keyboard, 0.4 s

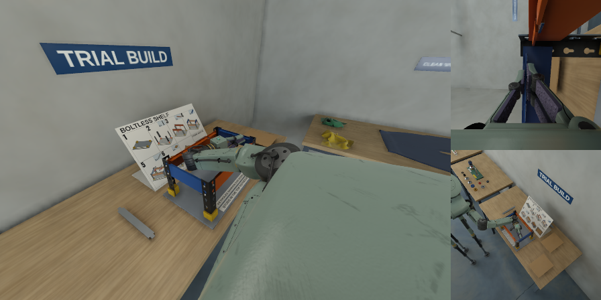R 67 337 620, 78 -4 62, 4 100 2, 3. Base. Head -57 33. Camera 515, 0 55 84, 100 0 0

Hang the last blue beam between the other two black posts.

> a3 f15 s7 k2 j2 x3
